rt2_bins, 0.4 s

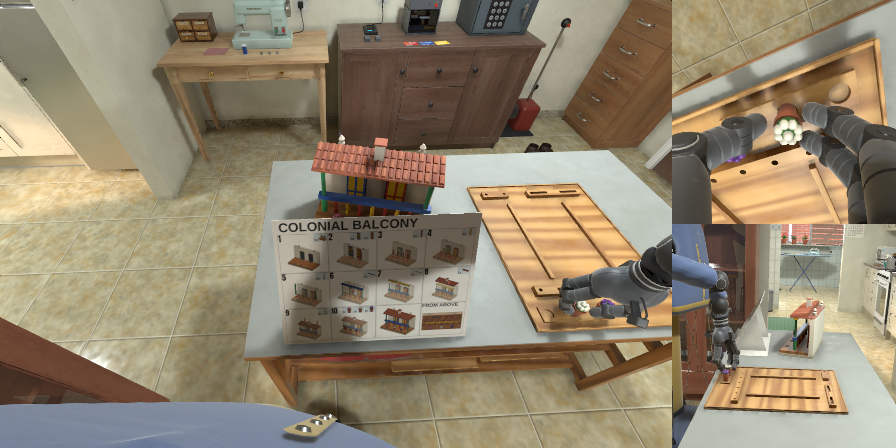R 628 -393 827, 15 0 -99, 2 100 1, 32, tips 0 -28 176, 15 27 178, -15 26 178. Base. Camera 128 22 1481, 60 25 -76, 38 -93 -1

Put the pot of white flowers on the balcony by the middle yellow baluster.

0 128 128 128 128 128 128 229 128 136 128 128 119 128 128 120 128 128 128 128
